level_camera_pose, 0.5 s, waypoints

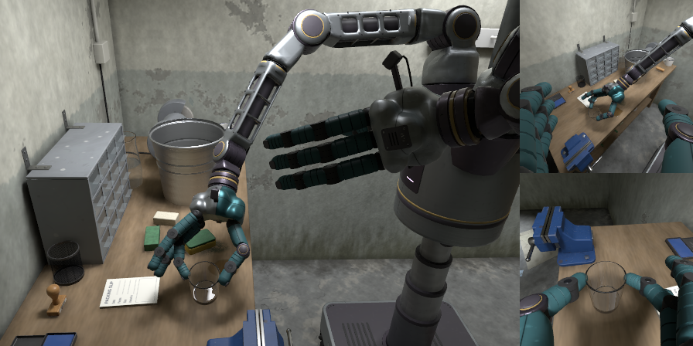R -114 724 816, -13 58 -81, -99 -6 11, 72, tips 0 -52 232, 37 124 232, 0 48 234, -37 124 232. L 127 313 720, -70 43 56, 64 2 77, 202, tips 0 120 232, 37 -117 234, 0 -117 234, -37 -117 234. Camera 841, 2 47 88, 100 -4 0
R471681454487558419401494511072t500500500i500500500m500500500r500500500 L532578430430543556564502577202t500500500i500500500m500500500r500500500

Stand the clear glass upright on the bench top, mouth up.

R466683451478550416403498525057t500511498i500501500m500486497
